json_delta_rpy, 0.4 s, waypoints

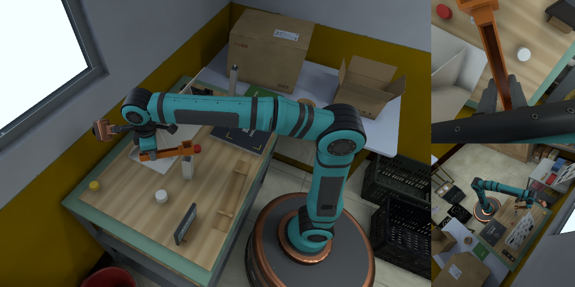R 704 208 219, -2 -1 -100, -62 78 0, 21. Base. Camera 297 618 959, 25 -58 -78, -90 -43 4

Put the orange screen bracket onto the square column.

{"arm": {"position": {"x": -35.1, "y": -135.1, "z": 84.4}, "rotation": {"roll": 0.4, "pitch": -0.6, "yaw": -28.7}, "grip": 0.00}, "base": {"forward": 0.2, "left": 0.2, "turn_left": 0.0}}
